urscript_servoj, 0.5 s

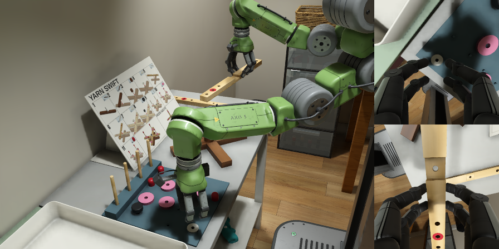R joints 2 -36 93 59 66 -156 80, 435 -214 205, 0 -1 -100, 96 -28 1, 25, tips 19 -21 146, 18 20 146, -18 20 146, -18 -21 146. L joints 39 -21 77 41 40 -119 131, 399 453 77, 0 0 -100, 63 -77 0, 27, tips 19 22 147, 18 -22 147, -18 -21 147, -18 21 147. Torso joints 746. Base. Camera 143 1050 703, 34 -80 -49, -93 -36 -5
servoj([0.0426, -0.6232, 1.6217, 1.0261, 1.1527, -2.7160, 1.4007]) # right
rq_move(205) # right
set_thumb([0.019, -0.021, 0.146]) # right
set_index([0.018, 0.020, 0.146]) # right
set_middle([-0.018, 0.020, 0.146]) # right
set_ring([-0.018, -0.021, 0.146]) # right
servoj([0.6764, -0.3628, 1.3364, 0.7096, 0.7021, -2.0737, 2.2837]) # left
rq_move(200) # left
set_thumb([0.019, 0.022, 0.147]) # left
set_index([0.018, -0.022, 0.147]) # left
set_middle([-0.018, -0.021, 0.147]) # left
set_ring([-0.018, 0.021, 0.147]) # left
set_torso([0.746])
set_base([0.000, 0.000, 0.0000])

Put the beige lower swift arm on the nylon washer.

servoj([-0.1211, -0.4269, 1.4288, 0.9913, 1.0956, -2.6365, 1.1204]) # right
rq_move(235) # right
set_thumb([0.019, 0.009, 0.130]) # right
set_index([0.018, -0.022, 0.119]) # right
set_middle([-0.018, -0.023, 0.119]) # right
set_ring([-0.018, 0.022, 0.119]) # right
servoj([0.6771, -0.3617, 1.3303, 0.7106, 0.6990, -2.0670, 2.2793]) # left
set_thumb([0.018, 0.021, 0.147]) # left
set_index([0.018, -0.021, 0.147]) # left
set_torso([0.749])
